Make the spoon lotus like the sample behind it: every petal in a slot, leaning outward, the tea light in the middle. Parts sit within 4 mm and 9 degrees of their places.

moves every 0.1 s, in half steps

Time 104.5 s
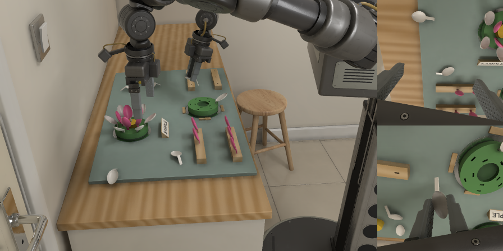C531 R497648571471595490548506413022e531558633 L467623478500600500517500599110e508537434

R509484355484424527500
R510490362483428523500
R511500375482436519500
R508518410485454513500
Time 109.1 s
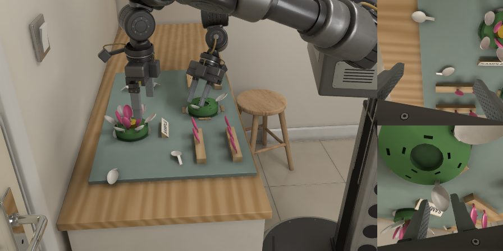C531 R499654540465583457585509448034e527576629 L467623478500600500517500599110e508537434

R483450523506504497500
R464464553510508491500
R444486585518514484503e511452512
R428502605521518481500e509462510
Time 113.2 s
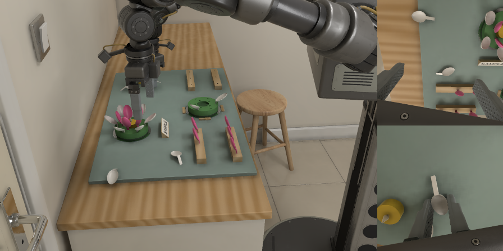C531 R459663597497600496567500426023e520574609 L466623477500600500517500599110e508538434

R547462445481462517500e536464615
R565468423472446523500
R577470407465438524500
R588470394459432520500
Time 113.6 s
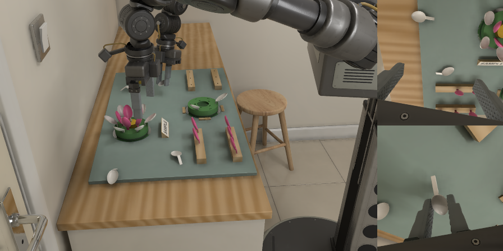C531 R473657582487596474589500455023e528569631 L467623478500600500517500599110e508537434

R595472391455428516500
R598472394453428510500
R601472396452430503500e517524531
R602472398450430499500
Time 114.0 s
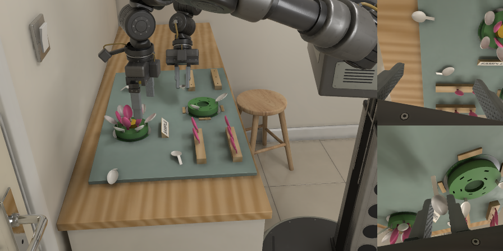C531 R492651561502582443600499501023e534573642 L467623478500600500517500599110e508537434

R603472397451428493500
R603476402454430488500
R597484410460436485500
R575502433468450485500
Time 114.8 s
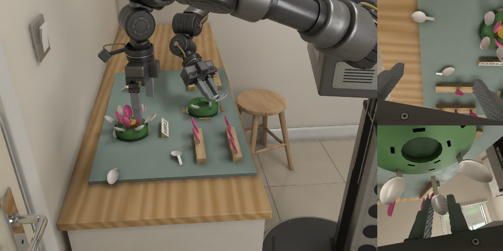C531 R515650539545556431584499554023e528584631 L467623478500600500517500599110e508537434

hold
hold
R500502500
R500506500
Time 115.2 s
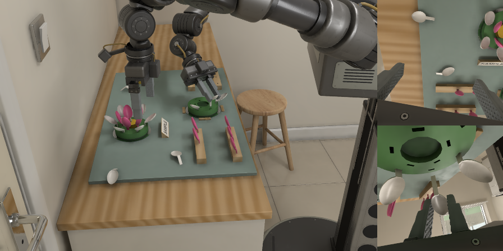C531 R515651539545556431584499554023e528584631 L467623478500600500517500599110e508537434

R500510500
R500512500
R500510500
R501508499
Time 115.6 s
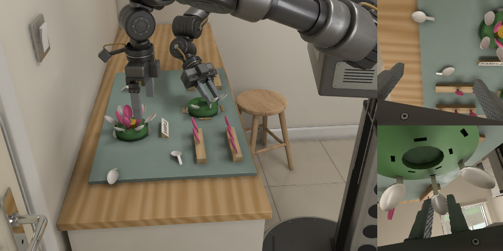C531 R515653539545556430584499554023e528585630 L467623478500600500517500599110e508537434

R501508499
R500510500
R500512500
R500512500
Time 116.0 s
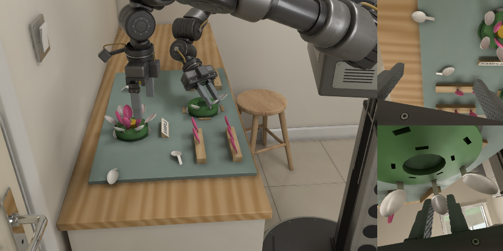C531 R515655539545556431584499554023e528586630 L467623478500600500517500599110e508537434

R500512500
R500512500
R500512500
hold
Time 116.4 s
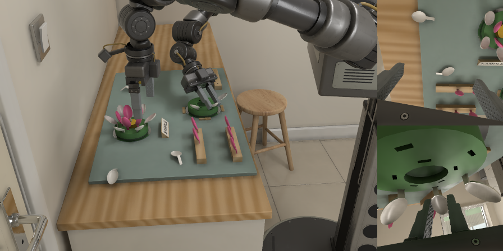C531 R515657539545556430584499554023e528588629 L467623478500600500517500599110e508537434

hold
R501500501
hold
hold
R500500500499500501511
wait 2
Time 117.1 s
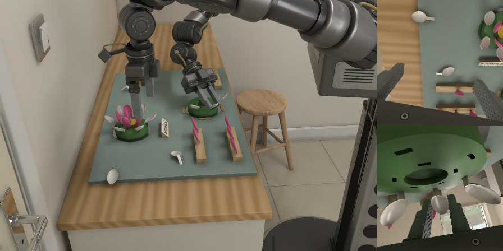C531 R515657539545556430584500554032e528588630 L467623478500600500517500599110e508537434

hold
R500492500e497488500
R500474500
R496458504504498502500
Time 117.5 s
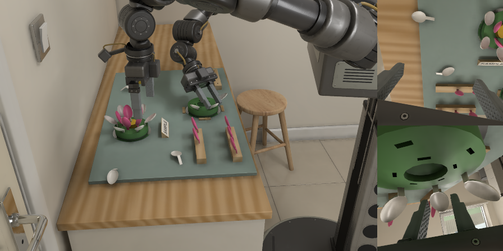C531 R515655539545556430584500554034e528586630 L467623478500600500517500599110e508537434

R485452516510492505500
R464460535520482514500
R436484563535468527500
R410502583544458541500
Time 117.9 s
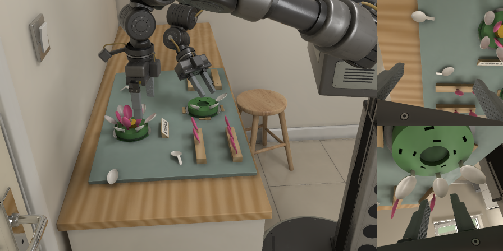C531 R509649546546569444577500563034e524571623 L467623478500600500517500599110e508537434

R396510593548454548500
R390512599545452553503
R385510603542450559500e493456426
R384508601536450561500e496488466
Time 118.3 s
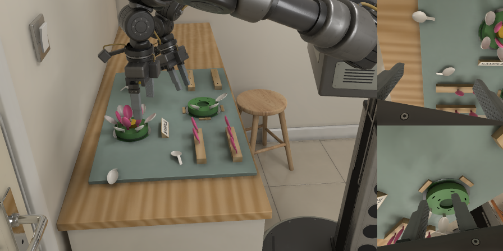C531 R487650565529594480553501585037e521555604 L467623477500600500517500599110e508537434

R384508598533450564500e500506506
R381508595527450567500e504512537
R380506591520452568500e510518569
R382504587515452567500e517518582
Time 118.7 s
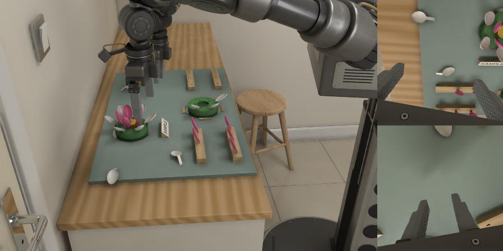C531 R464652583488599502522501598037e522556610 L467623477500600500517500599110e508537434

R389508577509454567500e522532593
R409514563505462557500e526546592
R440526543501476540500e519560572
R468528524500488521500e510554542
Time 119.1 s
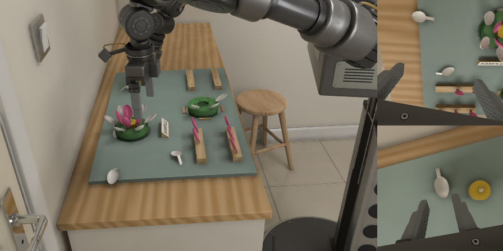C531 R446654596453588498496500600037e526564626 L467623478500600500517500599110e508537434

R487518509e509530522
Re504508507
hold
hold
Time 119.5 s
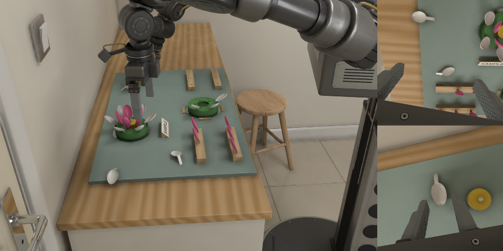C531 R444656597450587497494500600037e527568628 L467623477500600500517500599110e508537434

hold
hold
R493512498
R488524495
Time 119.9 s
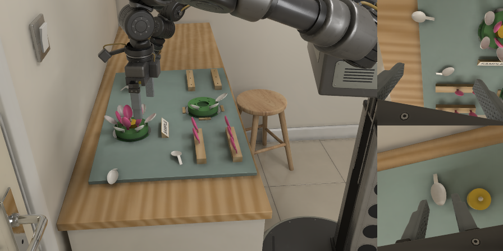C531 R444657597450587497494500600037e526569628 L467623478500600500517500599110e508537434

R481534493
R478536496
R482532498
R486524499499500501497
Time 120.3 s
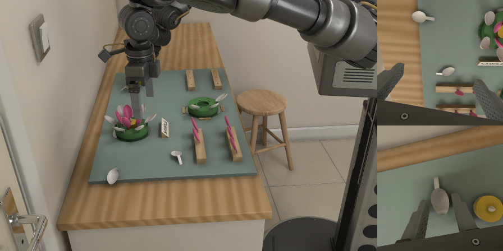C531 R440664596450587497494500600037e524575623 L467623478500600500517500599110e508537434

R492516500
R496510501
R497504500500500500497
R499500499500500500497
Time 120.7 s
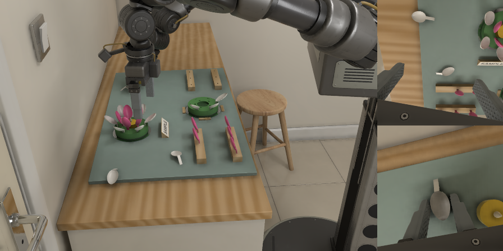C531 R439666596450587497494500600033e524577622 L467623478500600500517500599110e508537434

hold
R500500500501500501497
hold
R501500501500500500497
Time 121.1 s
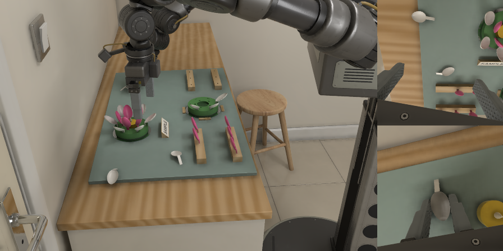C531 R439666596450586497494500600028e524577622 L467623478500600500517500599110e508537434

hold
R500500500500500500497
hold
R500498500500500500497
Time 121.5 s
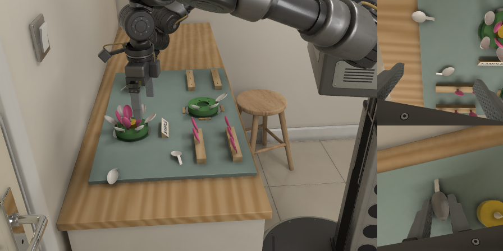C531 R439666596450586497494500600025e524577622 L467623478500600500517500599110e508537434

R501496499
R504482499500498497497
R514466495500494494500
R548458479502480485497
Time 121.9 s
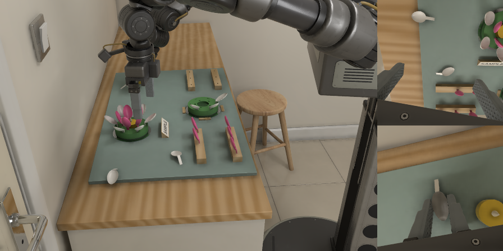C531 R440663596451587496492500600024e524574622 L467623478500600500517500599110e508537434

R586460461504466472500
R613468450508456461497
R623474446512452457500
R629476446517450456500e494436457
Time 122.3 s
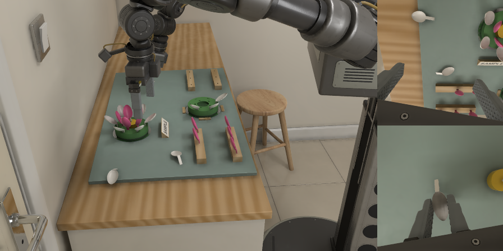C531 R459656587474596491466500594023e525563623 L467623478500600500517500599110e508537434

R630476448519450456500e492436443
R630474451524450457500e491444433
R629474452528450459500
R629472455530448462500
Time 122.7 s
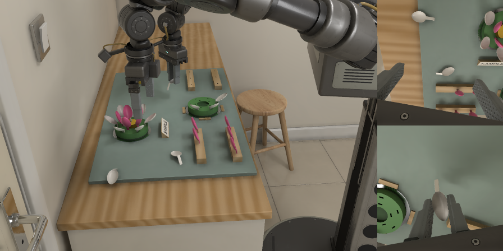C531 R485652577503600502436500577023e524551611 L467623478500600500517500599110e508537434

R624474456533450465500
R620480457534452469500
R607490461534456475500
R577508472525468483500
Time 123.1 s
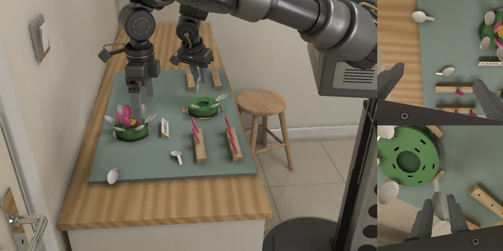C531 R508648569518594528415500553023e523545592 L467623478500600500517500599110e508537434

R545524484515482489500
R519522497506492495500
hold
hold
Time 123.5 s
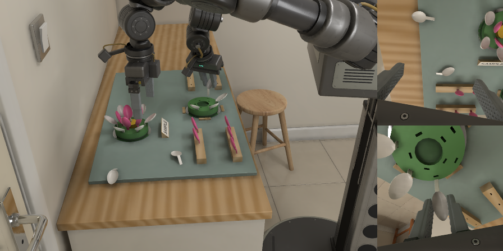C531 R513651567519591536411501545023e522548585 L466623478500600500517500599110e508537434

R501500499
hold
hold
hold
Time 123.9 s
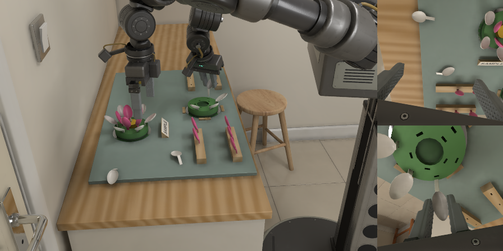C531 R513651567519591536411501545023e522548585 L467623477500600500517500599110e508537434

R500506500500502500500
R500510500
R500512500500502497500
R500510500
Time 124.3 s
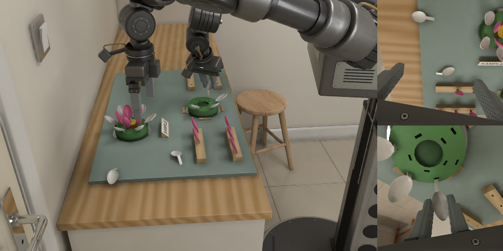C531 R513652567520591535411502546023e521549585 L467623478500600500517500599110e508537434

R500508500
R500508500
R501508501
R501510501
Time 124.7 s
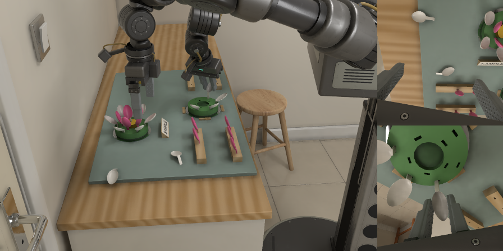C531 R513654567521591535411502546023e521551584 L467623478500600500517500599110e508537434

R501512501
R500512500
R500512500
R500512500
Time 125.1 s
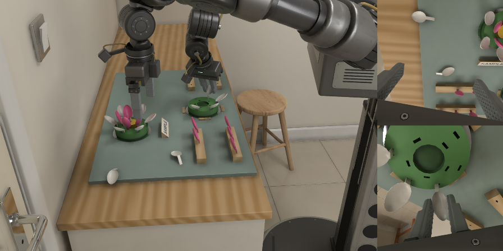C531 R513657567521591535411502546023e521553584 L467623478500600500517500599110e508537434

R500510500
hold
hold
hold
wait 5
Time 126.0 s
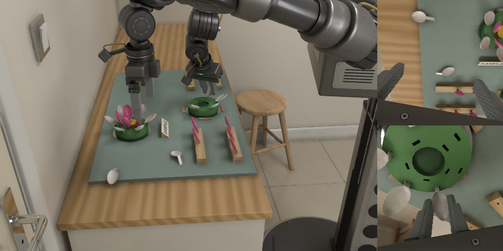C531 R513658567521591535411502546023e520554584 L467623478500600500517500599110e508537434

R500500500500500500511 L507512505499512496493
R500496500 L518526511496526490474
R501480501 L530546519494546481500
R497460503499500501500 L540562526489564475460
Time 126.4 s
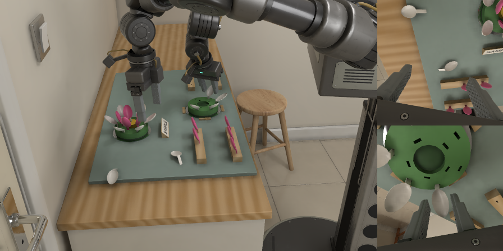C531 R513655567521591535411502546034e521553584 L471629480509600496538500592080e506539438

R484446515496506504500 L549580531482582471473
R466444528490512507504 L552590534476590470469e473534629
R435454550479522513500 L551592533473588473500
R407468570472530520503 L541586528474578480492
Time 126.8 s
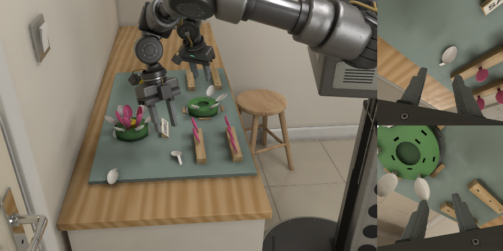C531 R504645573518595524417501555041e523544594 L481647486518594472583500555038e500546461

R392476583469534522500 L527572519481554488500
R389478583470534524503 L515556511489530494500
R387476580473536527500 L505532503496512498500
R387476580474536531500e523524592 L501512499500504500500
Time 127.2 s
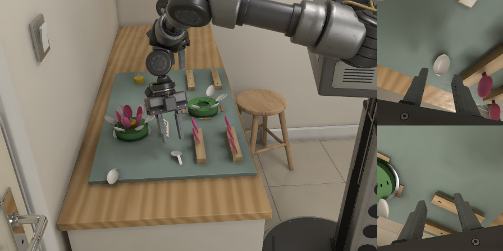C531 R482641590504600502432501574044e527545616 L483656488515591462593500537038e499554474

R386476583476536533500e522530582
R388476587478536533505
R388476584481536533500
R394478579484534533500
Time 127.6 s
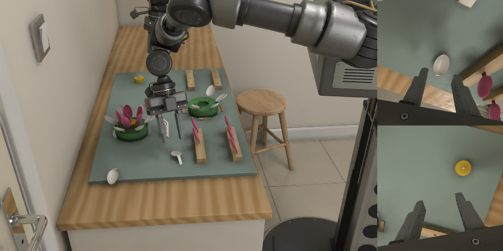C531 R460636607481598489452501588049e531550630 L483656488515591462593500537038e499554474

R413480562490526528500
R438486545492518521500
R468492521497510511500
hold
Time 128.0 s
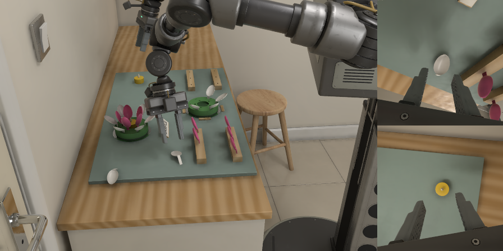C531 R449634615469594487463500593049e532554633 L483656488515591462593500537038e499554474

hold
R500500497
hold
L503506497500502500500
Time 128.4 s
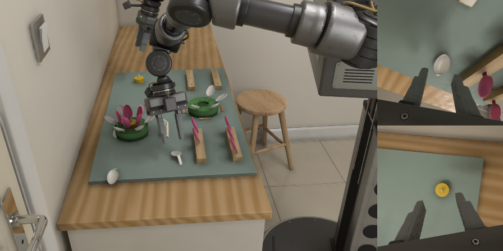C531 R449634615468594488463500593049e532554633 L483656488515591462593500537038e499554474

L506518495500508500500
L508528491500508500500
L506536486
L505534485500502500500
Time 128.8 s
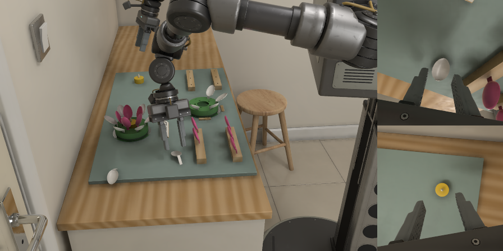C531 R449634615468594488463500593049e532554633 L485662486514591461594500534038e499557473

L506530486e496516496
L505520490500500500497
L503514495
hold
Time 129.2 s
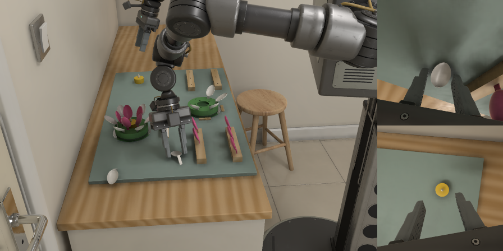C531 R449634615468594488463500593049e532554633 L485666484514591461594500533035e498560472

L500504500501500501497
L500500500501500501497
hold
L500498500500500500497
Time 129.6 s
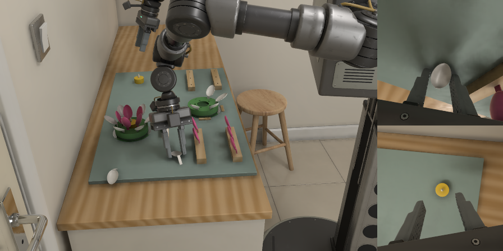C531 R449634615468594488463500593049e532554633 L485666484513591462594500533029e498560472

L500500500
L500500500500500500497
hold
L501500499500500500497
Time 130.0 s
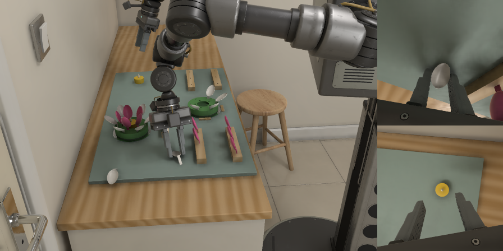C531 R449634615468594488463500593049e532554633 L485666484513591462594500533026e498560472

hold
L500500500500500500497
L500490500
L500470500500500500497
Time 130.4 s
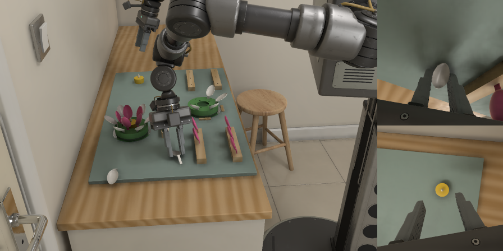C531 R449634615469594488463500593049e532554633 L485665484513591462594500533024e498560471

L500438500
L500404500500500500497
L505388514504500502500e523412487
L509388540511498503497
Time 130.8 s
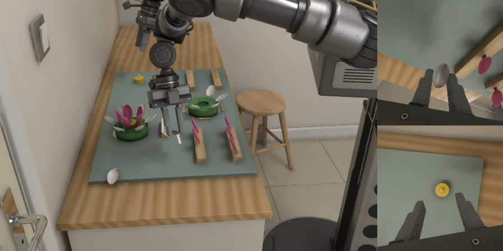C531 R449634615469594488463500593049e532554633 L486647486512592464594500533023e501547469

L514416576522494507500
L518454610533490513500
L521486634542488516497e501496489
L523500643544488517500e497506497
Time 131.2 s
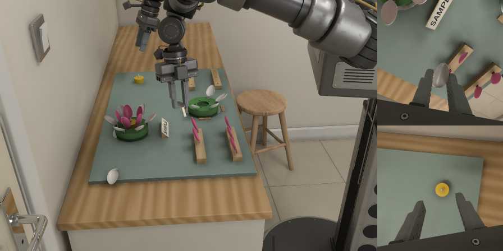C531 R449634615468594488463500593049e532554633 L489638508505599486592501539022e503539466

L524502647546488518500
L524502647546488521500
L524500647544488522500
L523500646544488522500e495526539
